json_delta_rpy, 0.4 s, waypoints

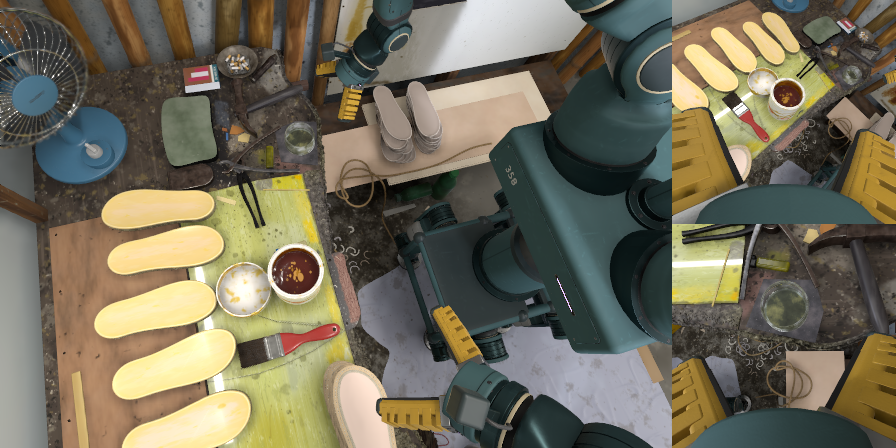R 411 -444 149, 57 8 -82, 14 -99 0, 87. L 483 106 427, 47 -62 -63, -76 -65 7, 82. Camera 594 64 885, -15 -28 -95, -96 27 7

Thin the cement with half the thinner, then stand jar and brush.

{"right": {"position": {"x": 0.2, "y": 0.0, "z": -0.1}, "rotation": {"roll": 0.1, "pitch": 0.0, "yaw": 0.0}}, "left": {"position": {"x": 21.4, "y": -16.6, "z": -56.0}, "rotation": {"roll": 7.4, "pitch": 12.9, "yaw": 8.1}, "grip": 0.83}}
